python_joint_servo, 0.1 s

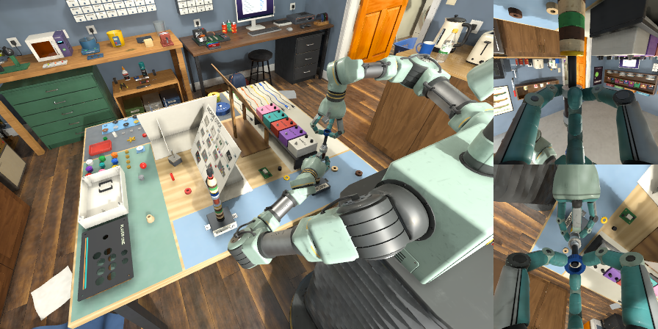R joints 98 21 -85 103 138 -118 117, 461 -49 304, 0 0 -100, 100 9 0, 25, tips 0 -22 132, 18 9 132, -18 9 131. L joints 33 35 -67 123 10 -33 -8, 463 -46 190, 58 -80 -18, 65 58 -49, 27, tips 0 16 138, 20 -16 151, 19 10 120. Torso joints 415. Base. Camera -75 504 857, 66 -27 -70, -42 -91 -5
right.servo_j([1.703, 0.370, -1.480, 1.795, 2.410, -2.061, 2.042])
right.gripper.move(0.025)
right.move_thumb(0.000, -0.022, 0.132)
right.move_index(0.018, 0.009, 0.132)
right.move_middle(-0.018, 0.009, 0.131)
left.servo_j([0.583, 0.604, -1.163, 2.144, 0.173, -0.584, -0.146])
left.gripper.move(0.027)
left.move_thumb(0.000, 0.016, 0.138)
left.move_index(0.020, -0.016, 0.151)
left.move_middle(0.019, 0.010, 0.120)
torso.move(0.415)
base.move(0.000, 0.000, 0.000)

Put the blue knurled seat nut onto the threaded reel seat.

right.servo_j([1.647, 0.375, -1.488, 1.815, 2.340, -2.035, 2.036])
right.gripper.move(0.011)
right.move_thumb(0.000, -0.017, 0.129)
right.move_index(0.014, 0.005, 0.129)
right.move_middle(-0.013, 0.006, 0.128)
left.servo_j([0.590, 0.603, -1.164, 2.158, 0.183, -0.596, -0.141])
left.gripper.move(0.012)
left.move_thumb(0.000, 0.003, 0.130)
left.move_index(0.009, -0.003, 0.146)
